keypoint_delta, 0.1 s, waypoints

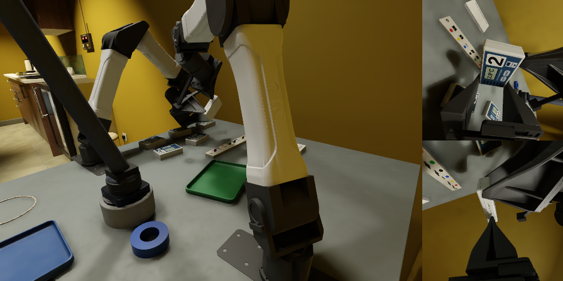R -5 132 735, 43 51 74, -79 -18 58, 0. L -25 192 737, 52 41 -75, -31 -73 -61, 50. Camera 1094, -1 36 93, 100 4 0

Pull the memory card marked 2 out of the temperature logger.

R494486495498499501505501496 L500502502503509507495495496
